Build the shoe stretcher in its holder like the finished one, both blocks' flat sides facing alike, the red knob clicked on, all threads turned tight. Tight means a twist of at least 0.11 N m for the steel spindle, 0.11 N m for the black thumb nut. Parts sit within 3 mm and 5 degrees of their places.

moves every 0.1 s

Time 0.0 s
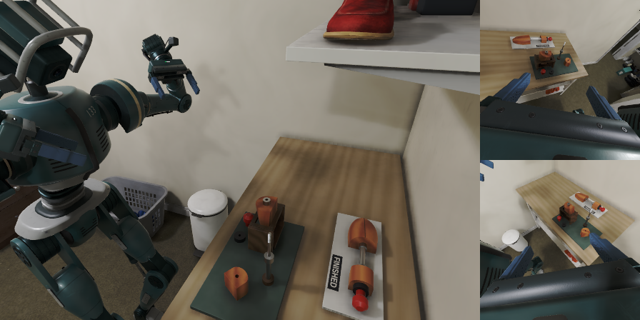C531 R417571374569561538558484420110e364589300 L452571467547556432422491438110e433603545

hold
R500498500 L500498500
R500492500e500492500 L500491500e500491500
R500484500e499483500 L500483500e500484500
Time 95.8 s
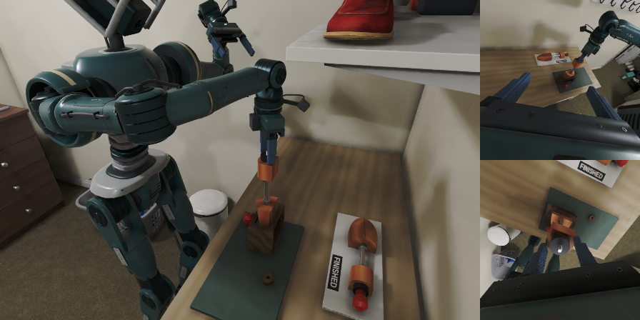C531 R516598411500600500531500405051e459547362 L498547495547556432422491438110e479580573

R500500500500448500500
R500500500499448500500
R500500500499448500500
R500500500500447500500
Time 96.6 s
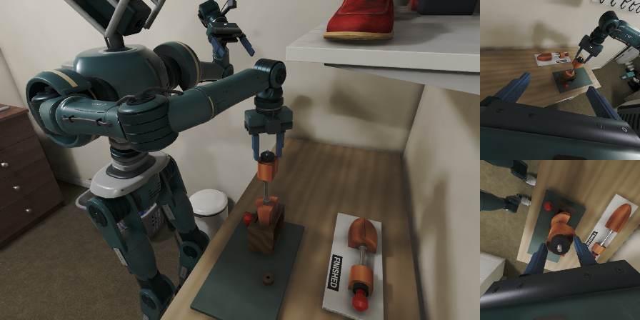C531 R516598411500600500594500534051e460550362 L498547495547556432422491438110e479580573

R500500500499448500500
R500500500499448500500
R500500500500448500500
R500500500500448500500
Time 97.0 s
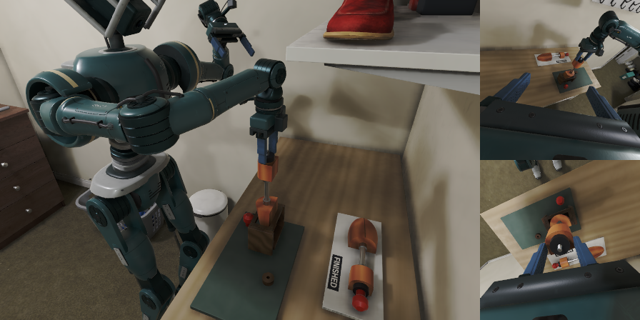C531 R516598411500600500541500591051e460551362 L498547495547556432422491438110e479580573

R500500500500448500500
R500501501499451500500
R500501500499470500500
R500500500500490500500
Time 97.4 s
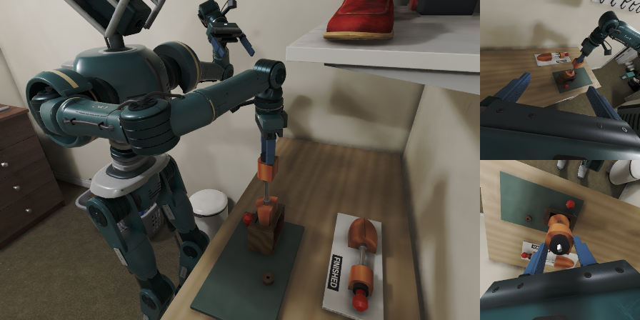C531 R516598411500600500486501599051e460552362 L499547495547556432422491438110e479580573

hold
hold
R500500500500503500481
R500500500500509500500
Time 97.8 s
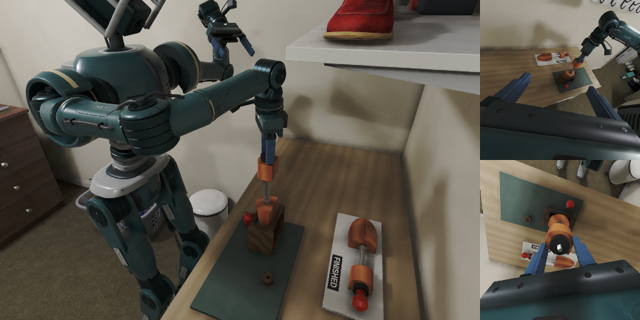C531 R516598411501600500489500599044e460552362 L498547495547556432422491438110e479580573

R500500500500526500500
R500500500500543500500e499493500
R500500500500551500500
R500500500501553500500
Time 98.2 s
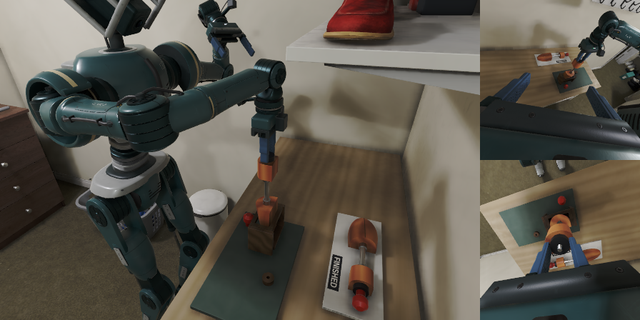C531 R516598411500600500552500586035e460550362 L498547495547556432422491438110e479580573

R500500500501552500496
R500500500500552500500
R500500500500553500500
R500500500500552500500
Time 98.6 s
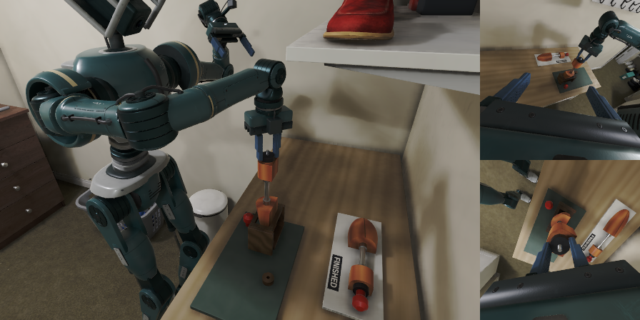C531 R516598411501600500598499522035e460550362 L499547495547556432422491438110e479580573

R500500500500552500500
R500500500500552500500
R500500500501553500500
R499500500501552501500
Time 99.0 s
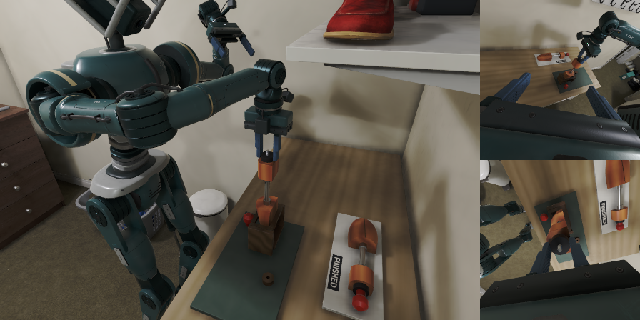C531 R516599411501600500584499445035e459549362 L498547495547556432422491438110e479580573

R499499500500552501500
R500499500500553500500
R500499500501553500500
R500499500501552500500
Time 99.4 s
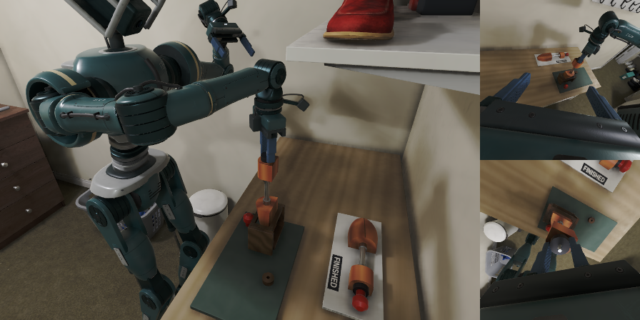C531 R516599411500600500518500402035e459547362 L499547495547556432422491438110e479580573

R500499500500552500500
R500499501500552500500
R500499500500552500500
R500499500501552500500e499492501
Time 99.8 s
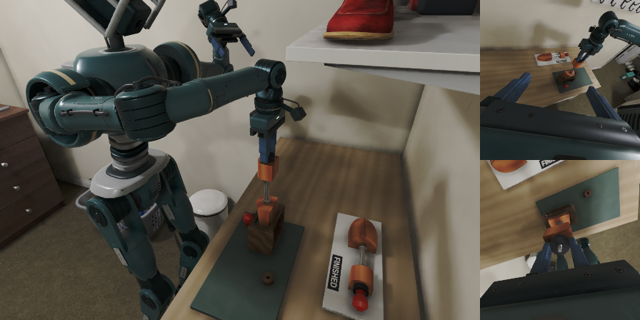C531 R516599411500600500443500418035e459546362 L499547495547556432422491438110e479580573

R500499500501553500500
R500499500500549500500
R500499500500530500500
R500499500500511500500
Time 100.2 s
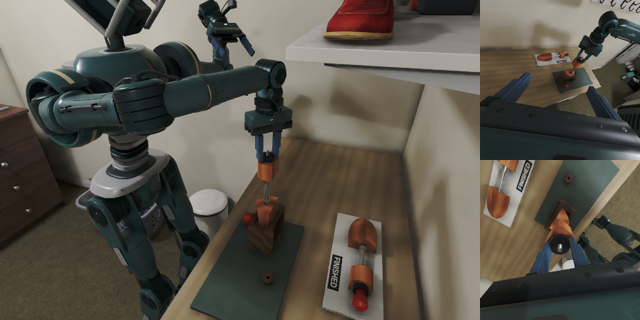C531 R516599411500600500408500461036e459543363 L499547495547556432422491438110e479580573

hold
hold
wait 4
R499499500500501500519
hold
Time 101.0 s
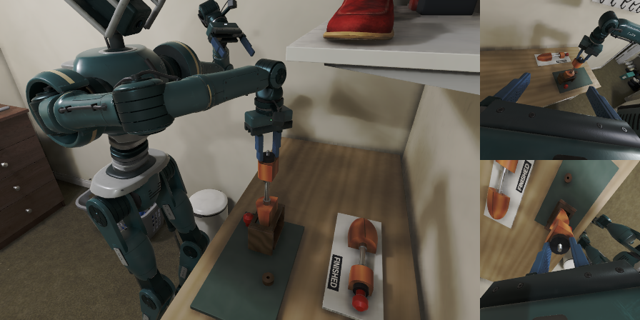C531 R516598411500600500408500462040e459543363 L499547495547556432422491438110e479580573

hold
hold
hold
hold
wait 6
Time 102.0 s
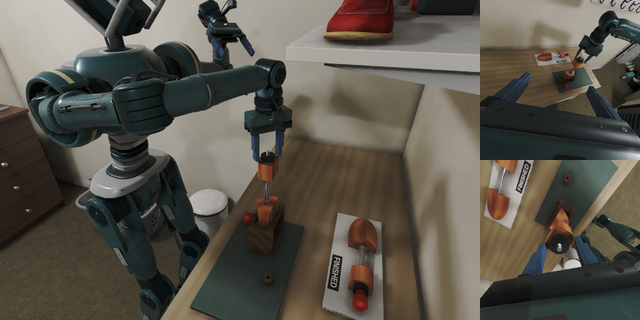C531 R516598411500600500407500463054e459543363 L498547495547556432422491438110e479580573

R499492501500499499500
R497485503500498498500
R492487506499495497500
R486494509498491495500
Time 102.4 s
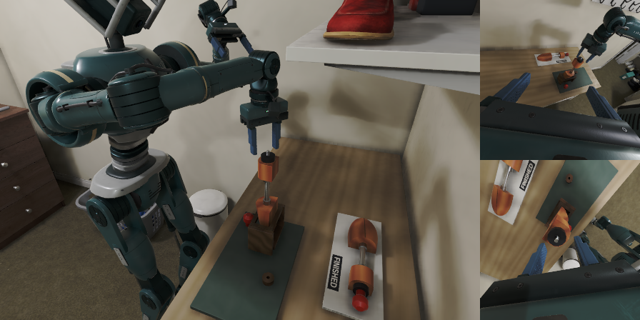C531 R513594413504600499410503457054e458540362 L498547495547556432422491438110e479580573

R480507513498486492500
R475519516497482490500
R473531517495480489500
R475539517493480488500
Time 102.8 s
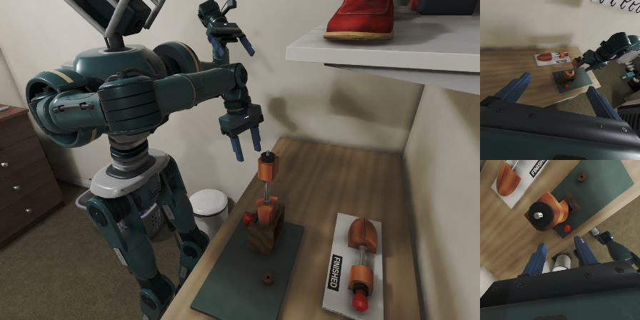C531 R503604421521598495426512433054e455541359 L498547495547556432422491439110e479580573

R480546514493480488500
R486549510492480489500
R491551506492482490500
R494552505492484491500e511522512
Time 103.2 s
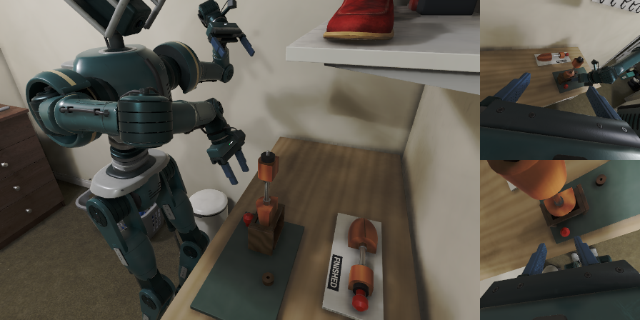C531 R497626425538592491451512414054e459549361 L498547495547556432422491438110e479580573

R497553503491485491500e512523516
R500551501491485491500e510528515
R501545500492487493500e508527514 Le500500500
R501538500493490494500e506522513
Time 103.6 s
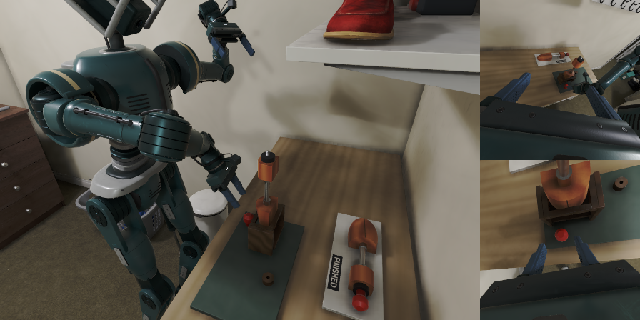C531 R497648426550586488471503404054e464560368 L499547495547556432422491438110e479580573

R501527500495493495500
R500517500497496497500
R500508500
R500502500
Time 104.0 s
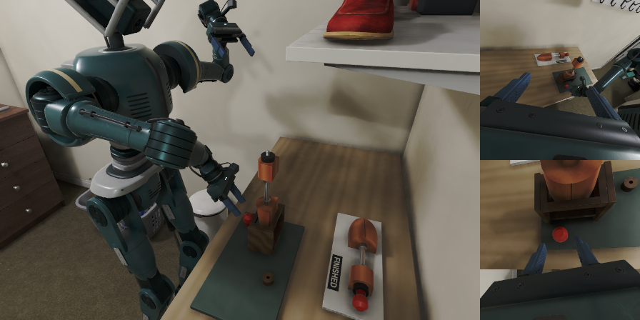C531 R497654426554583487476500403054e465566371 L499547495547556432422491438110e479580573

R500500500500500500500
hold
R500500500
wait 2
R505507498499500500500
R511516497
R515523497499499500500
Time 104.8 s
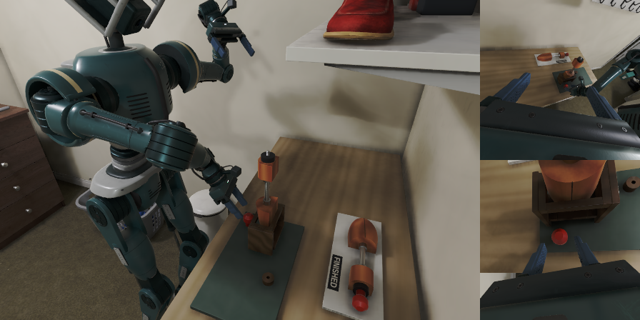C531 R499658425554583486476500403054e465568372 L498547495547556432422491438110e479580573

R517526497e501513507
R514522497
R509514498
R505507499
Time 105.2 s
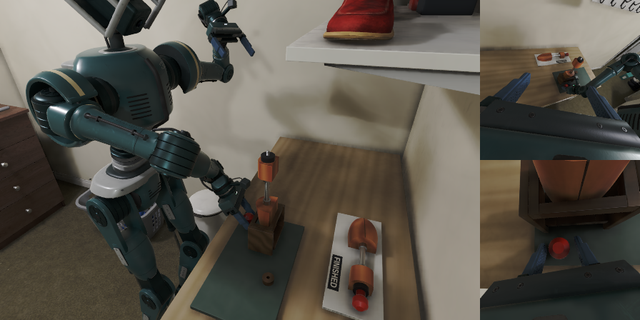C531 R505667424554583486477499403054e465574374 L499547495547556432422491438110e479580573

hold
hold
hold
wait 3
R500500500500500500460
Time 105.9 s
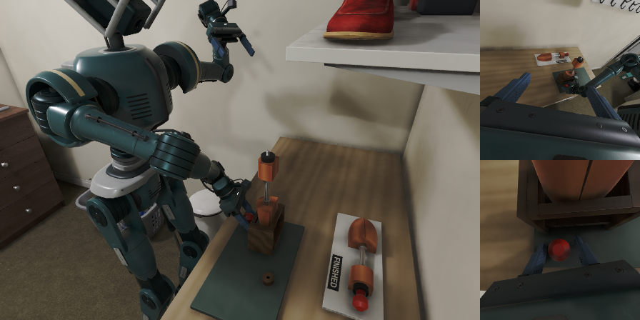C531 R506668423554583486477499403054e465574374 L498547495547556432422491438110e479580573

R500500500500500500460
R500500500500500500460
R500500500500500500460
R500500500500500500465
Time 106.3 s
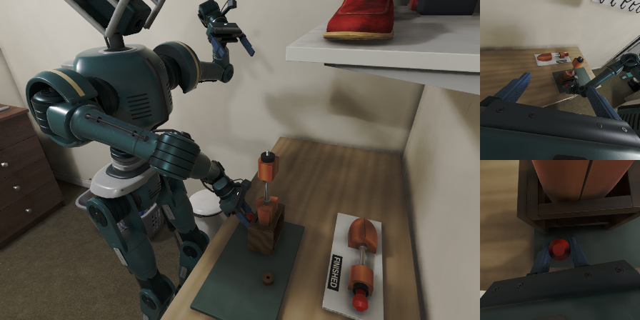C531 R506668423554583487477499403034e465574374 L498547495547556432422491438110e479580573

hold
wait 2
R498493500
R495484501
R493474502
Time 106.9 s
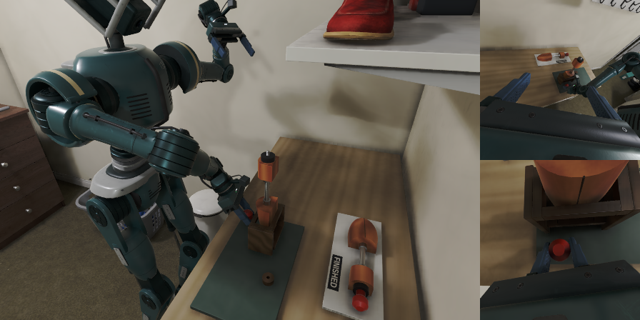C531 R504663424554583487477499403034e465572373 L499547495547556432422491438110e479580573

R490466502e501476495
R488457502e501467495
R487449502e498463493
R488445501500499501500e494462489
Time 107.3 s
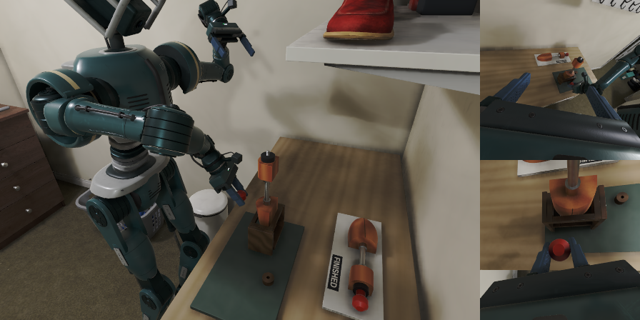C531 R499642425554583487477499403034e465558370 L499547495547556432422491438110e479580573

R491445499500497501500e491459489
R496445497500496501500e486458485
R501444494499495501500e481458481
R506446491499492501500e476462478
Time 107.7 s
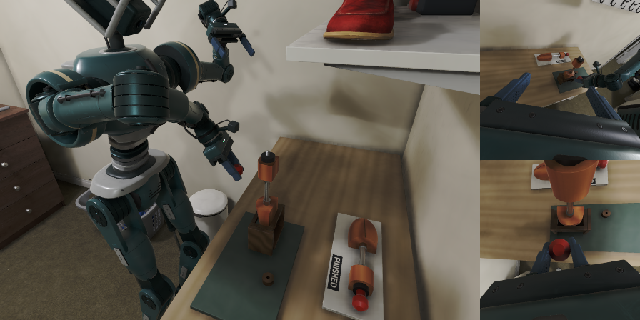C531 R497617423553584490485498401034e458540363 L499547495547556432422491438110e479580573

R512447488500489500500e471466475
R517450484500488500500e467472471
R520453481500486500500e467481473
R520458481500486500500e470489476
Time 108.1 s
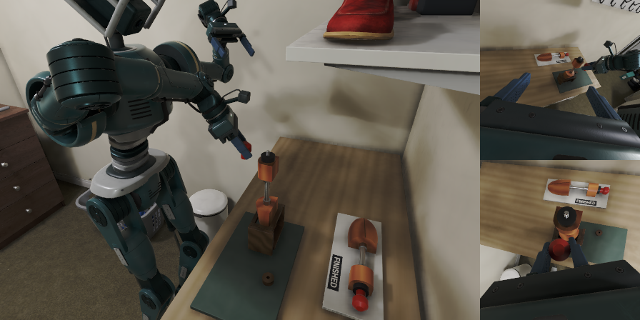C531 R505596415554584501505499400034e444528352 L498547495547556432422491439110e479580573

R518466483500487499500e477495481
R513477488500490499500
R509487492499493500500
R505494496
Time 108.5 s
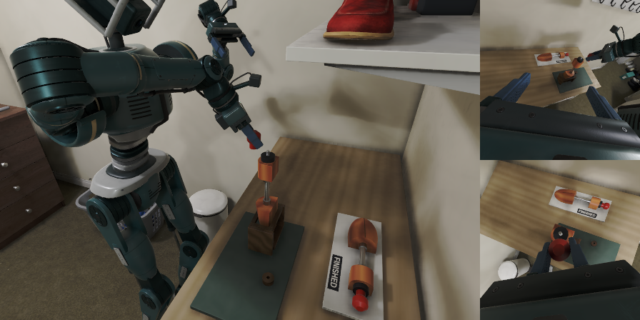C531 R510587410554584509518499402034e436526347 L498547495547556432422491438110e479580573

R502498499500499499500
hold
R499501499500500500500
R500500499
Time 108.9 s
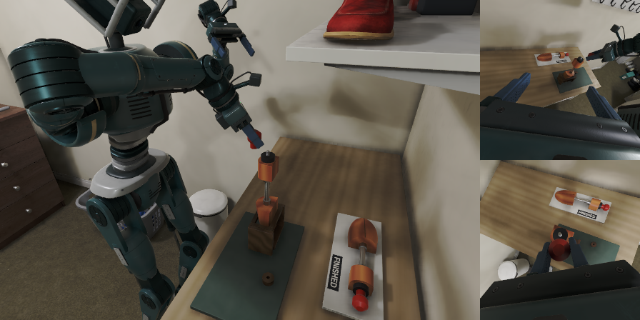C531 R510586410554584509518498402034e436527346 L498547495547556432422491438110e479580573

R500500500
hold
hold
hold
R509499502
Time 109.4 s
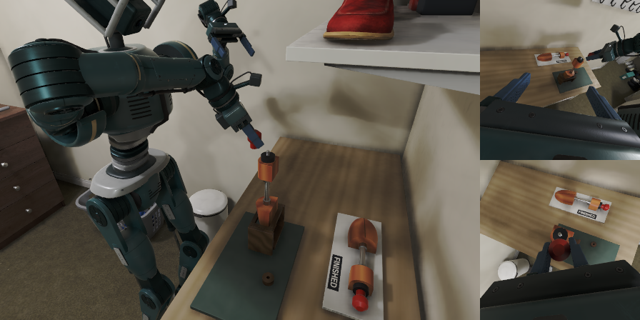C531 R510586410554584509518498402034e436527346 L498547495547556432422491438110e479580573

R518499504500500501500
R520501505
R518503504
R511506503
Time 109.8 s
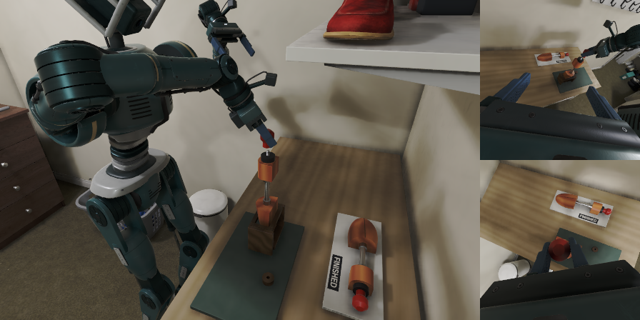C531 R518587412553584509518499402034e441528350 L499547495547556432422491438110e479580573

R503510501
R500511499
R500510499
R500506500
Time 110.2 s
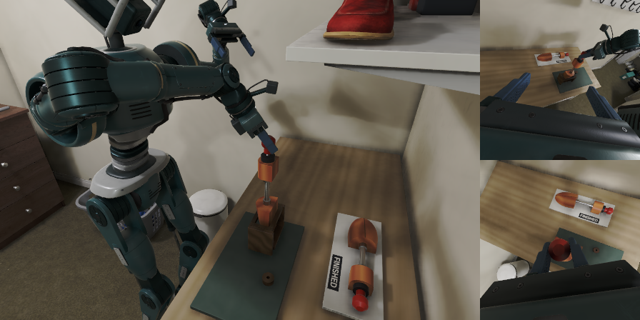C531 R519592412553584509518499402034e443530350 L498547495547556432422491438110e479580573

hold
hold
R500506500
R500513500e502503501
